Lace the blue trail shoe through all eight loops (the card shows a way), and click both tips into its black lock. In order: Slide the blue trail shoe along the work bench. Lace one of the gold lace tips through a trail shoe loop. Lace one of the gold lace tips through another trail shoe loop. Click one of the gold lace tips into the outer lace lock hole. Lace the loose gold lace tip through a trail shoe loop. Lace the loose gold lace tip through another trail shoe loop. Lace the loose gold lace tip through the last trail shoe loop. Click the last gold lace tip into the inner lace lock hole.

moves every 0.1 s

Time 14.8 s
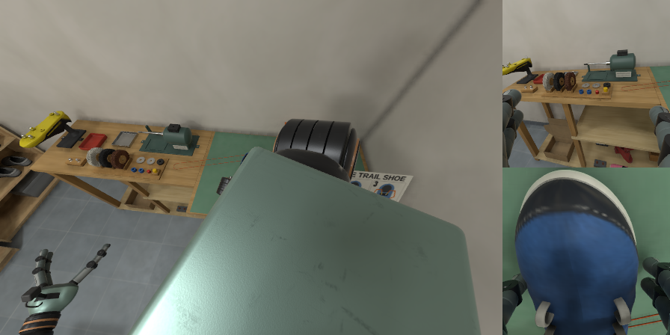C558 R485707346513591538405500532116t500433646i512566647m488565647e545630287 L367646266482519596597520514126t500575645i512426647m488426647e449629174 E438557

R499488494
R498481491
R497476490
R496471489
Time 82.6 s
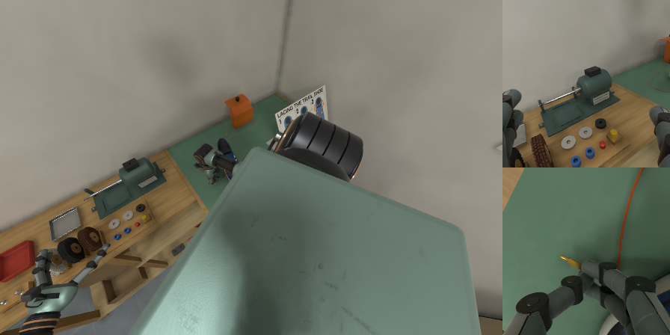C558 R453704359500600500523500597000t500499645i512503647m488503646e516626315 L367645266482519596597520514126t500575645i512426647m488426647e449629174 E438557

Rt500518490i500483492m500487494
Rt500517490i500484492m500488494
hold
hold
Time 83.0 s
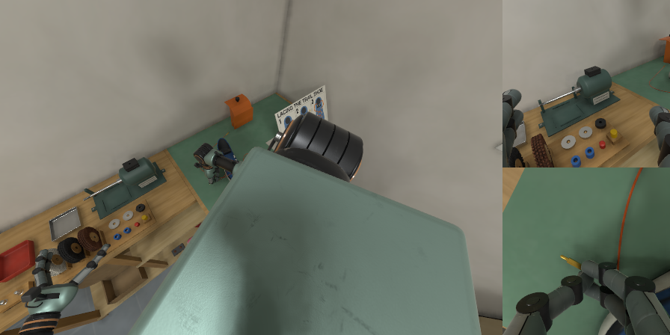C558 R453704359500600500523500597000t500499645i512503647m488503646e516626315 L367646266482519596597520514126t500575645i512426647m488426647e449629174 E438557

hold
hold
hold
R492478518504499505500
R483456536507499510500
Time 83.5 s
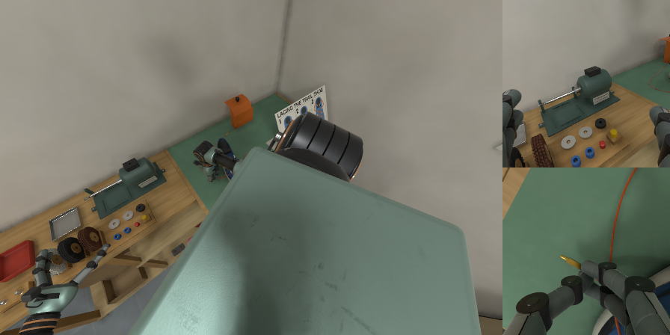C558 R450698364496600504522497598000t500499645i512503647m488503646e517626316 L367646266482519596597520515126t500575645i512426647m488426647e449629174 E438557

R479443544509498513500t500519489i500483491m500487493
R481442540509497512500
R482441535509497512500
R483440530508496512500
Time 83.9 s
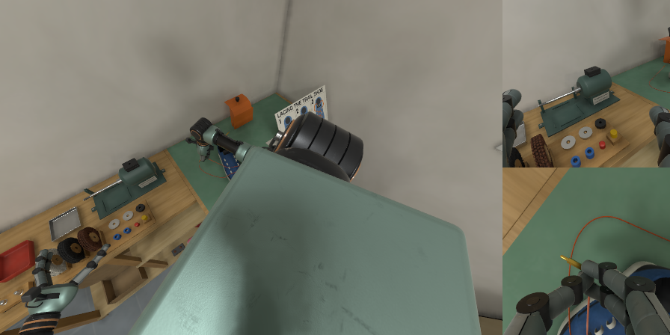C558 R442675380479597515520489597000t500499645i512503647m488503646e520621326 L367645266482519596597520514126t500575645i512426647m488426647e449629173 E438557

R485438526508495511500
R485436523509494511500t500517490i500484492m500488494
R487437517509494510500t500511494i500489495m500493497
R489438512509494510500t500510495i500490495m500494497
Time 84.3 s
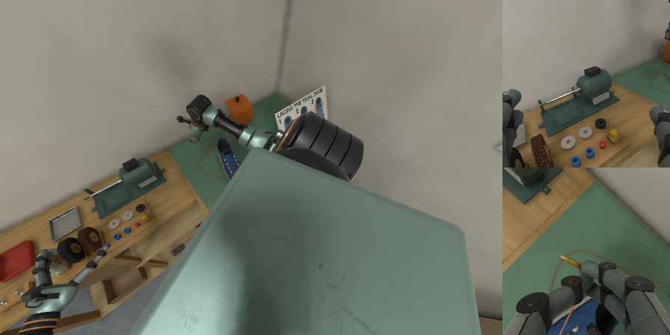C558 R436649390464590525514479597000t500499645i512503647m488503646e524615336 L367645266482519596597520514126t500575645i512426647m488426647e449629173 E438557

R490436508509493509500
R492438504509492509500
R493439499509491508500
R495440495509491508500
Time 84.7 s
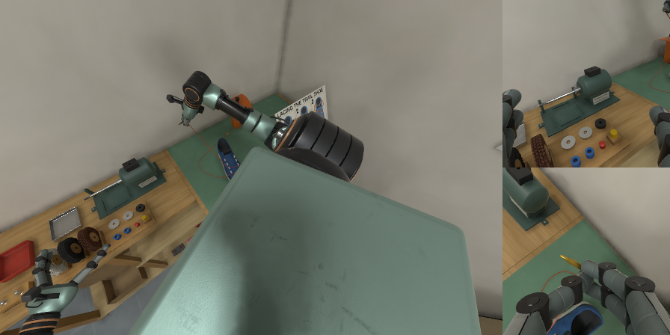C558 R432624391450581531506468594000t500499645i512503647m488504646e529607344 L367645266482519596597520514126t500575645i512426647m488426647e449629173 E438557

R496443491509491507500
R498444487509490506500t500511494i500489495m500492496
R499447483509490505500t500512494m500491496
R500449480509489505500
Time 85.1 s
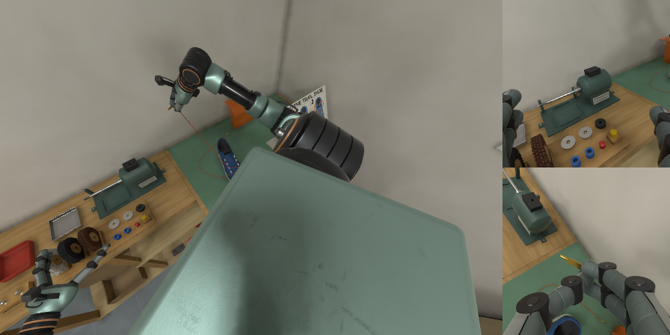C558 R430601386439572533496456590000t500499645i512503647m488504646e533599351 L367645266482519596597520514126t500575645i512426647m488426647e449629173 E438557

R502454477509489504500t500513493i500488494m500490496
R504459476509490503500
R503474483506493502500t500514492i500487493m500490495
Rm500490495
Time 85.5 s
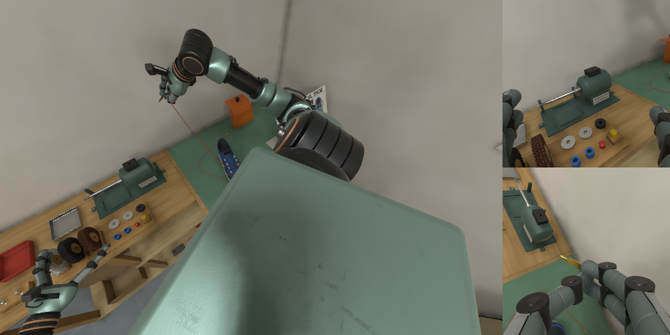C558 R431588379433567533488446584000t500499645i512503647m488503646e538590356 L367645266482519596597520514126t500575645i512426647m488426647e449629174 E438557

R500498499
hold
R501499499
hold
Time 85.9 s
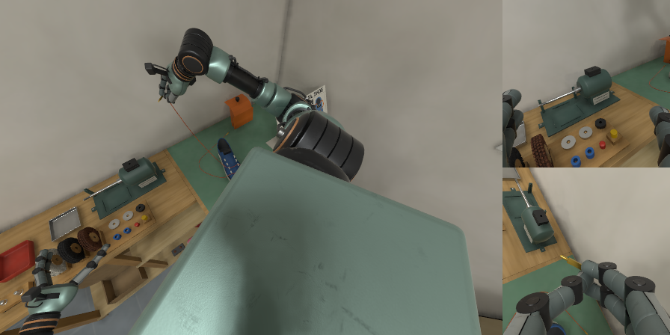C558 R431588379433567532488447584000t500499645i512503647m488503646e538590356 L367646266482519596597520514126t500575645i512426647m488426647e449629173 E438557

hold
hold
hold
hold
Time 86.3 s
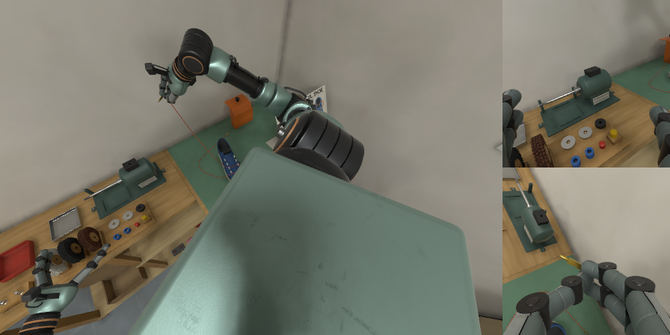C558 R431588379433567532487447584000t500499645i512503647m488503646e538590356 L367645266482519596597520514126t500575645i512426647m488426647e449629174 E438557

hold
hold
R502525488501491495500
R504551478502482491500
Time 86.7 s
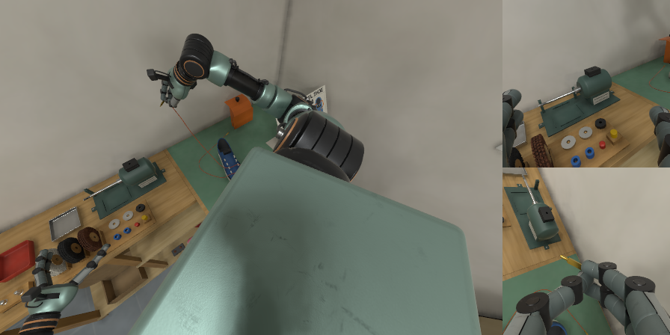C558 R431594376434569528479447582000t500499645i512503647m488503646e539591355 L367646266482519596597520514126t500575645i512426647m488426647e449629174 E438557

R506564474502478489500
R508563476502478490500t500516491i500485493m500488495
R509560477501479492500t500518489i500484491m500487493
R511558479501480494500t500519489i500483491m500486493
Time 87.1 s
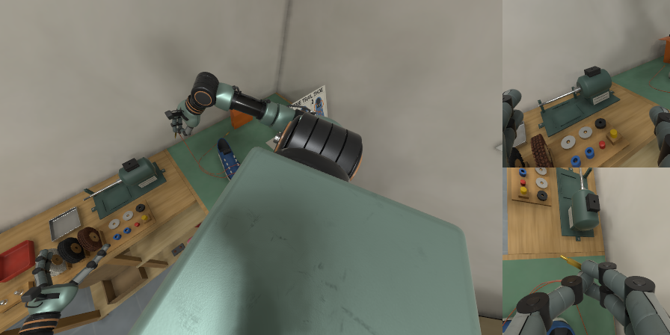C558 R434620366437577510449450570000t500499645i512503647m488503646e544598349 L367645266482519596597520514126t500575645i512426647m488426647e449629173 E438557

R513556480502480495500t500520488
R513553483502481497500t500520487i500482490m500485492
R513550484503482498500
R513549485504482499500t500518489i500484491m500487493
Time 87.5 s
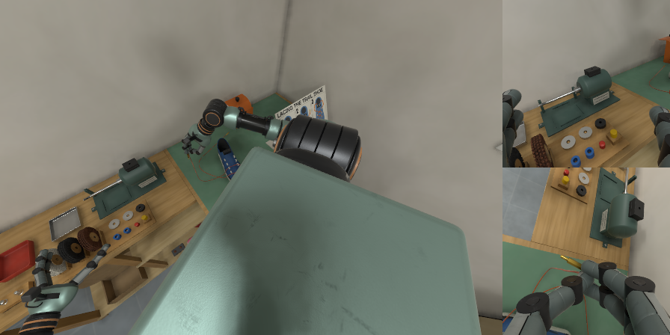C558 R438642359440580496431450552000t500499645i512503647m488502646e549605341 L367645266482519596597520514126t500575645i512426647m488426647e449629174 E438557

R512545487505483501500t500512493i500488494m500492496
R512543489506484502500t500509495i500490495m500494497
R511544492507485502500
R512549493507486502500
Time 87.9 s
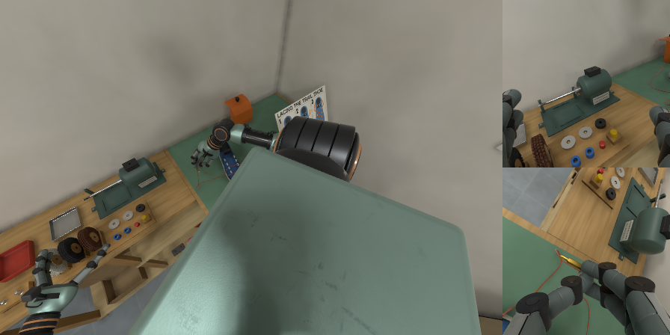C558 R443661355440579489423445531000t500499645i512503647m488503646e552611333 L367645266482519596597520514126t500575645i512426647m488426647e449629174 E438557

R514557492506487501500i500491496
R517563491506488501500t500510495
R520562487507488500500t500511494i500489495m500492496
R522556485508487500500t500513493i500488494m500491496
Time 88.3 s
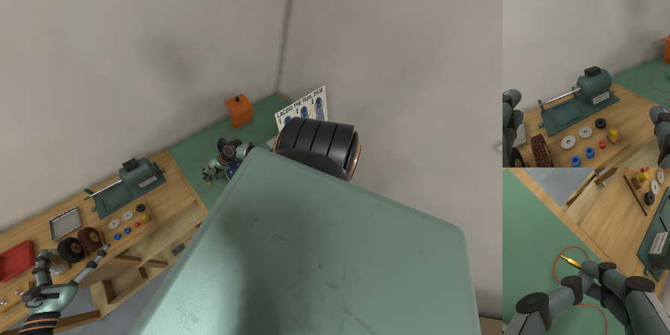C558 R450687351441579486419442512000t500499645i512503647m488503646e551619322 L367646266482519596597520514126t500575645i512426647m488426647e449629174 E438557

R521542488512485501500t500515492i500486493m500489495
R521523495516482503500t500517490i500485492m500487494
R524499511522478503500
R528479527527474501500m500488494
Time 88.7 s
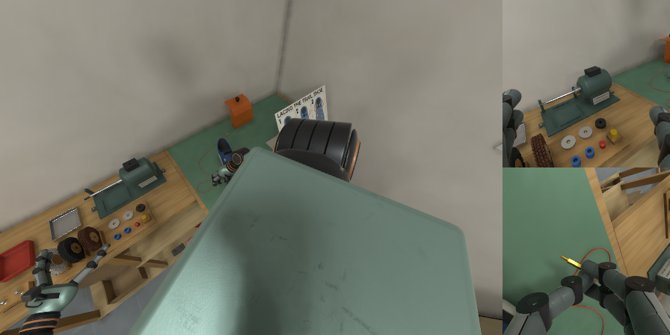C558 R459693352442581490423441475000t500499645i512503647m488502646e555619318 L367646266482519596597520514126t500575645i512426647m488426647e449629174 E438557

R529469536529471499500
R529469537529470497500
R527479534525474496500t500518489i500484491
R525487533523478495500
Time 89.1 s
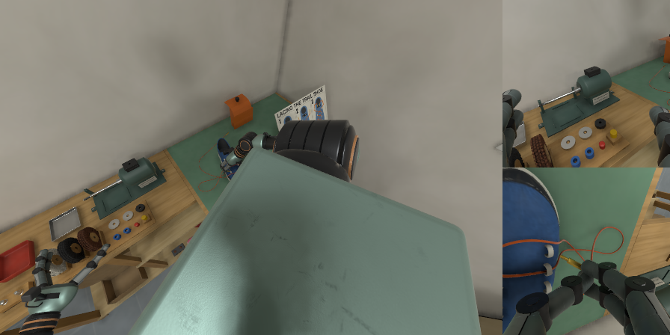C558 R470684367448585500440464429000t500499645i512503647m488502646e565604332 L367645266482519596597520514126t500575645i512426647m488426647e448629174 E438557

R522491533521481494500
R518492531520483495500
R512495518512490497500
R505497507505496499500
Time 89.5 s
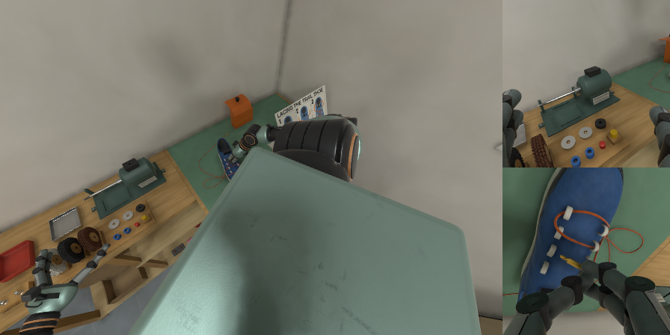C558 R477681377452587510454485412000t500499645i512503647m488502646e568595338 L367645266482519596597520514126t500575645i512426647m488426647e449629174 E438557

hold
hold
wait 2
R501499498
hold
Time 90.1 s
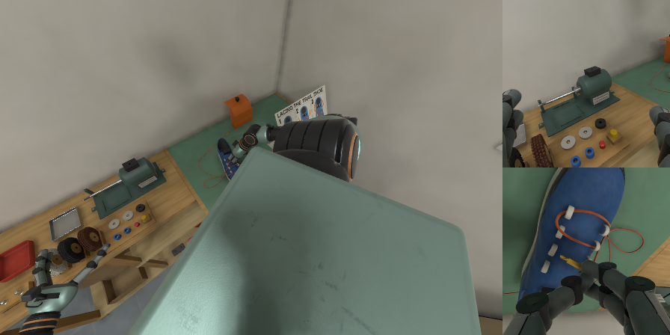C558 R477681378452587510454485412000t500499645i512503647m488502646e568595339 L367645266482519596597520514126t500575645i512426647m488426647e449629174 E438557

R501499498
hold
hold
R492505505500501500500
R485510510500502499500
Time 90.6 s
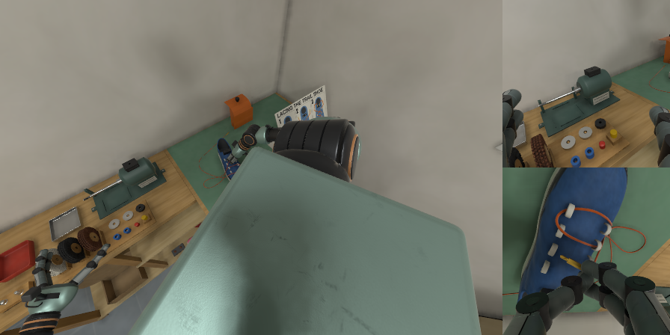C558 R475683379452587510453485413000t500499645i512503647m488502646e567597338 L367645266481519596597520514126t500575645i512426647m488426647e448629174 E438557

R488512508
R497511504
R504508502
R506505502501500500500
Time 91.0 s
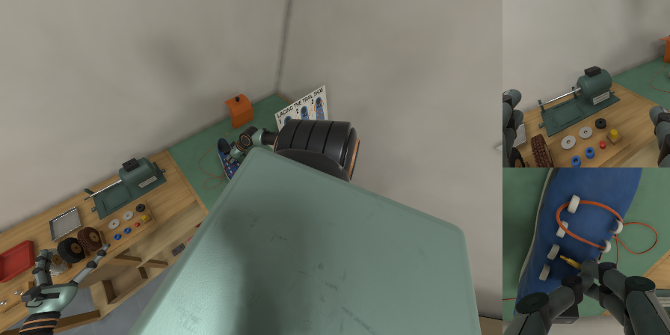C558 R474687381453588510453485413000t500499645i512503647m488502646e562604334 L367646266482519596597520514126t500575645i512426647m488426647e449629174 E438557

R508504503
R508504503
R509502504
R510501504
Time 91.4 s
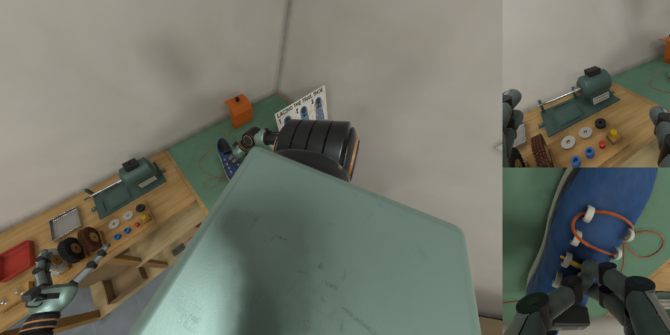C558 R477689383454588511453486413000t500499645i512503647m488502646e562604334 L367646266482519596597520514126t500575645i512426647m488426647e449629174 E438557

R507500502
hold
hold
hold
R498497498
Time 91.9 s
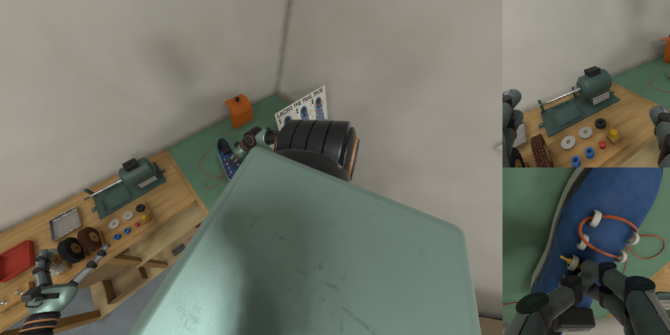C558 R478689383454588511453486413000t500499645i512503647m488502646e563603335 L367645266482519596597520514126t500575645i512426647m488426647e449629174 E438557

R496496497
R493495495
R492494494
R490492493
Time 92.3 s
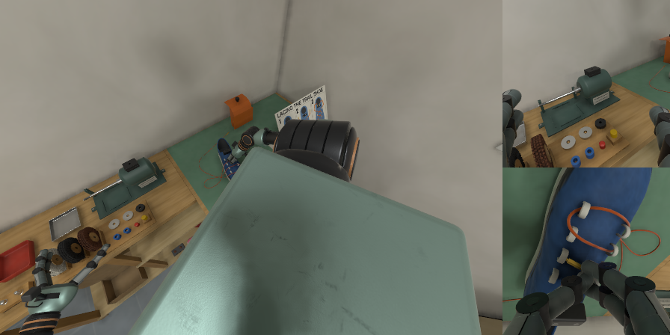C558 R475688382454588511453486413000t500499645i512503647m488502646e563604335 L367645266482519596597520514126t500575645i512426647m488426647e449629174 E438557

R490488492
R494482490
R500478487500497500500
R505481476500485499500
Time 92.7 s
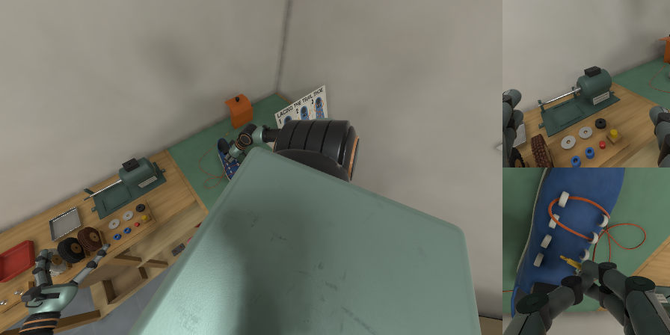C558 R473681378453588510455486412000t500499645i512503647m488502646e565600337 L367646266482519596597520514126t500575645i512426647m488426647e449629174 E438557

R506487466500473499500
R505492464499471500500
R503494472499476501500t500520488i500482491m500486493
R503498490499490501500i500482490m500486492
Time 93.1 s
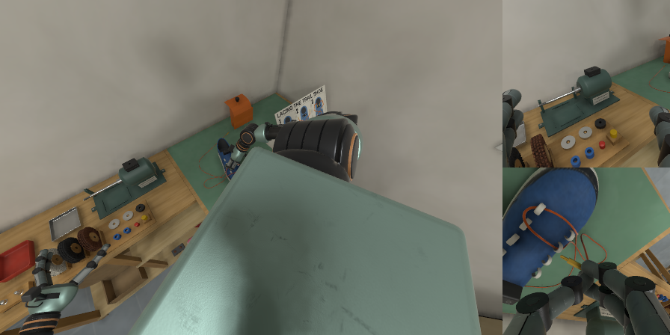C558 R474678365453588492489486402000t500499645i512503647m488502646e568593340 L367645266482519596597520514126t500575645i512426647m488426647e448629174 E438557

R504502507499503501500
R507506526500516501500
R508507536500523500500
R507505527500518500500
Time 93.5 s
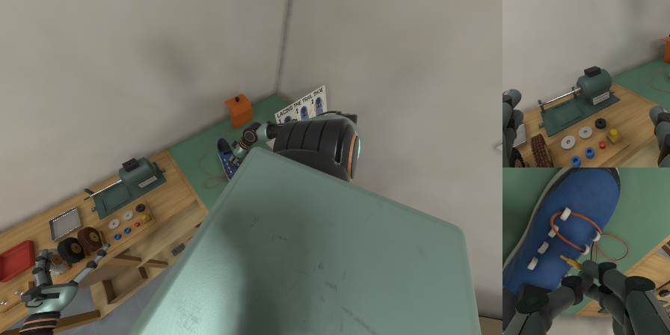C558 R477681376452588502468485407000t500499645i512503647m488502645e568593340 L367645266482519596597520514126t500575645i512426647m488426647e448629174 E438557

R503501510
R501499501
hold
R499500499
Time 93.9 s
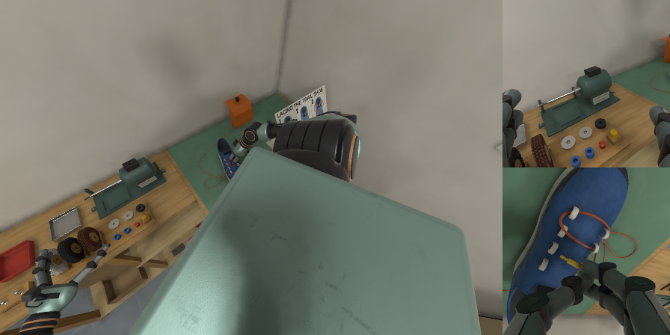C558 R477681377452588504465485408000t500499645i512503647m488502645e567594340 L367645266482519596597520514126t500575645i512426647m488426647e449629174 E438557

R492506503
R486512506501500500500
R489514505
R497512503
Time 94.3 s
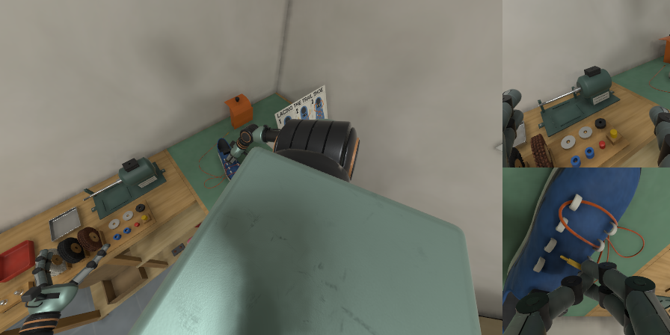C558 R473686380452588504465485407000t500499645i512503647m488502645e562602336 L367646266481519596597520514126t500575645i512426647m488426647e449629174 E438557

R504509503500500499500
R507505503
R508503503
R509503504
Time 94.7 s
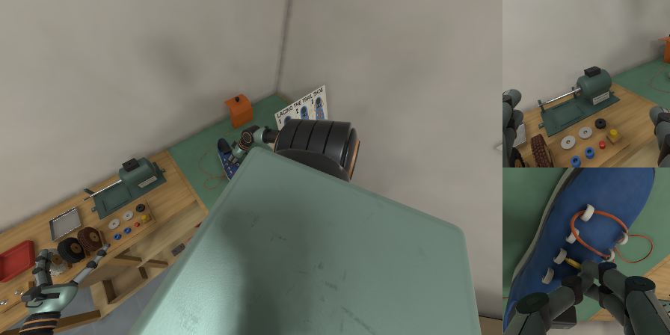C558 R476688381453588504465485407000t500499645i512503647m488502645e561604335 L367645266482519596597520514126t500575645i512426647m488426647e449629174 E438557

R509502505
R508501505
R505500503
hold
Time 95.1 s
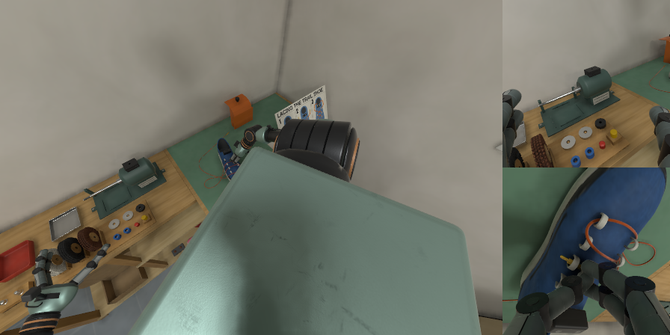C558 R478689383453588504465485407000t500499645i512503647m488502645e562603336 L367646266482519596597520514126t500575645i512426647m488426647e449629174 E438557

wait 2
Rt500517489i500484491m500489494
R500497498t500505495i500495495m500498497
R500495497t500491499i500507498m500508500
R501492497t500486501i500511500m500512501
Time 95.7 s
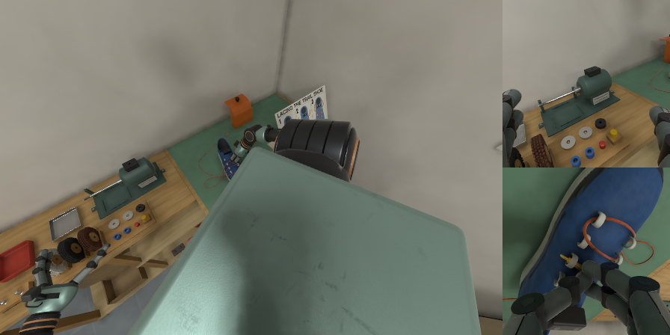C558 R478688383453588504465486407000t500496643i512505645m488505645e562602336 L367645266482519596597520514126t500575645i512426647m488426647e449629174 E438557

R508479497i500512501m500510502
R514468496i500508501
R511475495i500503500
hold
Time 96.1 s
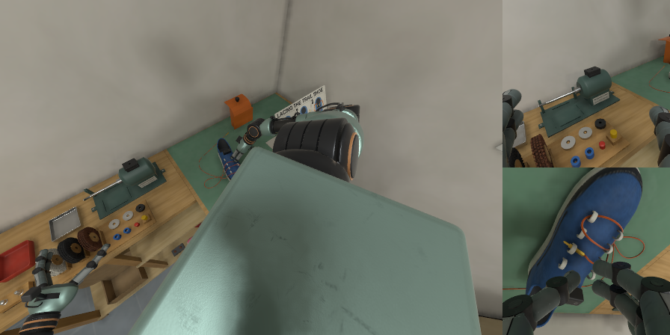C558 R482679382453588504465486407012t500485646i512515646m488513647e568588343 L367645266482519596597521514126t500575645i512426647m488426647e448629174 E438557

Ri500499500
hold
Rm500501500
Rt500491503i500508503m500509503
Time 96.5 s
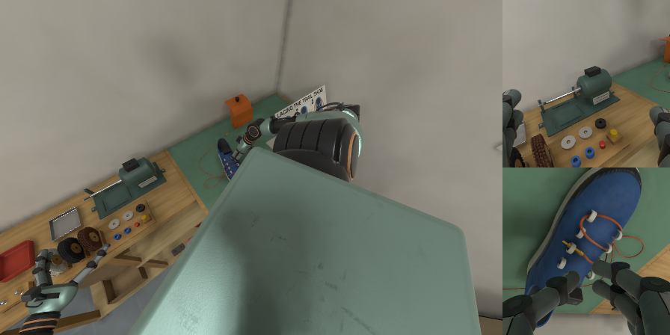C558 R482679382453588504465486407012t500485646i512514646m488514647e568588343 L367646266482519596597520514126t500575645i512426647m488426647e449629174 E438557

Rt500472506i500528506m500528506
Rt500454504i500543504m500547503
Rt500449496i500550497m500550497
Rt500465494i500537494m500536494
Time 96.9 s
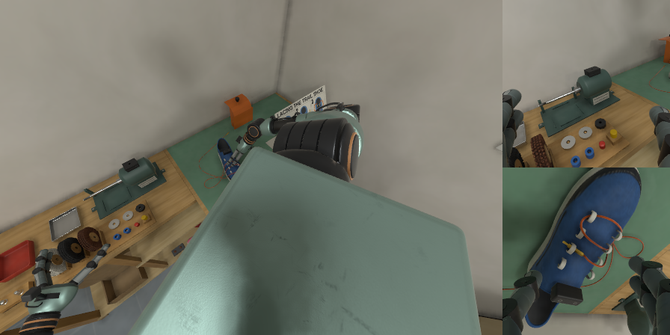C558 R482680382453588504465486407108t500436649i512560651m488562650e568588343 L367645266482519596597520514126t500575645i512426647m488426647e448629174 E438557

Rt500481495i500521495
Rt500493498
hold
R501499499498503501500t500504500i500496500m500497500
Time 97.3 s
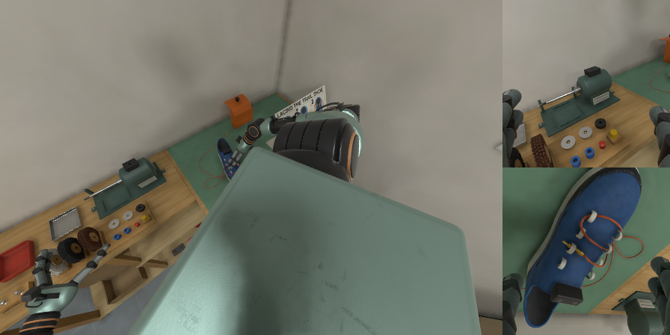C558 R482679382453588504465485408126t500425646i512574647m488573647e568588343 L367645266482519596597520514126t500575645i512426647m488426647e449629174 E438557

R502499497489517502500t500512500i500488500m500489500
R503500495479532502500m500489500
R503501494474541502500t500510499i500490499m500490499
R503501495472543502500t500507499i500490499m500490499
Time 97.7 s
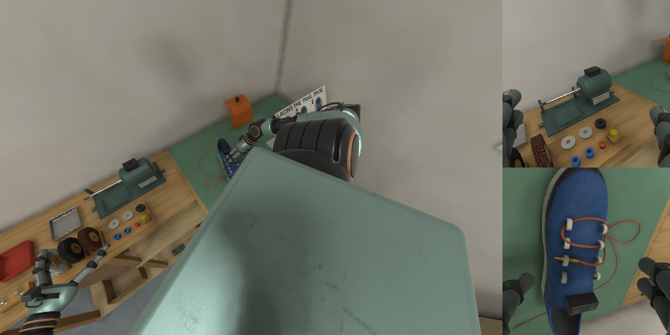C558 R482680380451587500430461440105t500438646i512560647m488560647e569588343 L367645266482519596597520514126t500575645i512426647m488426647e449629174 E438557

R503501496472543502500t500506500i500489500m500489500
R503500497472542502500t500506500i500488500m500488500
R503500498472543501500t500506500i500488498m500488498
R503500499472542500500t500507499i500488494m500488494
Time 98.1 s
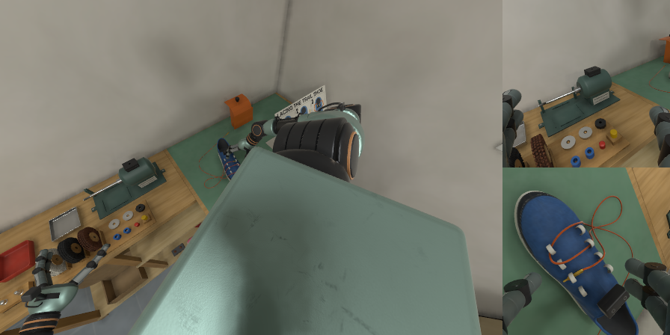C558 R483681379448585497415448507083t500445646i512545646m488545646e569588343 L367645266482519596597520514126t500575645i512426647m488426647e448629174 E438557

R503500500472542500500t500508499i500487488m500487488
R503500500472542500500t500509499i500487486m500487486
R503499501472542500500t500509496i500489490m500489490
R504500501472541499500t500509492i500490495m500490495
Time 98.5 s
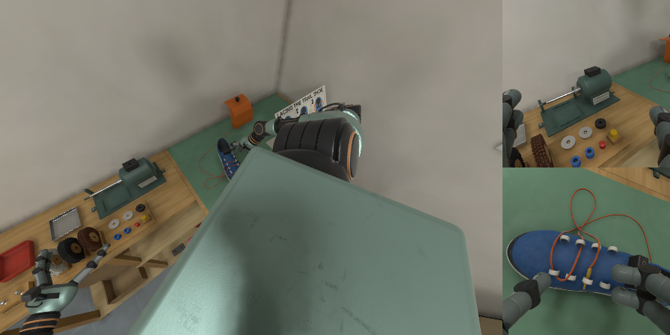C558 R484681380445583495439464571056t500456643i512530632m488530632e569588343 L367645266482519596597520514126t500575645i512426647m488426647e449629174 E438557

R504500502472540499500t500510488i500491498m500491498
R504500502471541499500t500512487i500487499m500487499
R504500503472541499500t500510492i500488500m500488500
R503500503472541499500t500508496i500495500m500495500
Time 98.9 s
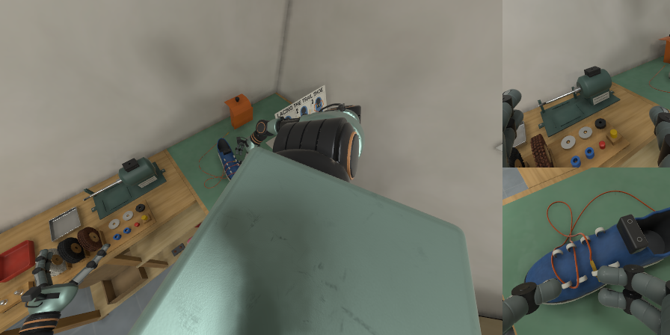C558 R486682382443582494490501600030t500470630i512517631m488517631e569588342 L367645266482519596597520514126t500575645i512426647m488426647e448629174 E438557

R504501503471541499500t500506499i500495500m500495500
R503501502470541500500t500505500
R503502501470540500500t500510500
R503503501469540500500t500503499i500499499m500499499
